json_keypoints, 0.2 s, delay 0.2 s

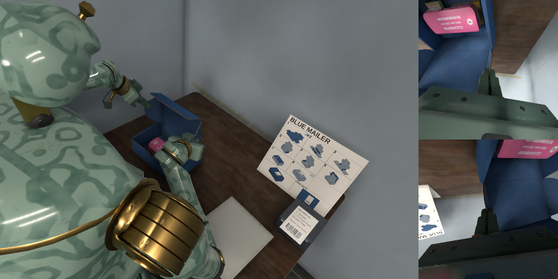R 494 -50 894, 85 15 -51, -17 99 0, 3. L 545 205 909, 52 -32 -79, 52 86 0, 2. Base. Camera -45 -363 1532, 64 31 -71, 50 -86 8
{"right": {"points": [391.7, -67.3, 954.5, 495.5, -60.7, 893.6, 491.7, -38.5, 893.7]}, "left": {"points": [482.7, 243.5, 1004.3, 551.2, 214.8, 909.4, 539.6, 195.6, 909.5]}, "base": [0.0, 0.0, 0.000]}

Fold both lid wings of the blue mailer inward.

{"right": {"points": [374.3, 4.0, 933.4, 479.4, -32.2, 887.1, 484.1, -12.8, 886.9]}, "left": {"points": [441.2, 197.7, 985.6, 526.5, 195.5, 900.7, 523.6, 175.7, 900.7]}}
